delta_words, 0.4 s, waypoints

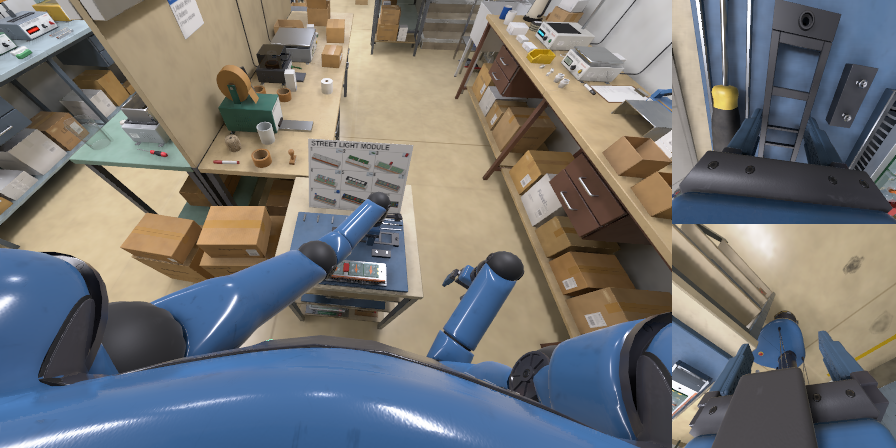R 414 746 208, 0 100 0, 79 0 -61, 94. L 141 811 455, 0 100 0, -12 0 -99, 57. Base. Camera 845, 0 84 54, 100 0 0

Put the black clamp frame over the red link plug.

R right 0 L left 21 up 57 near 36 ccw 1 close 11 B500500500
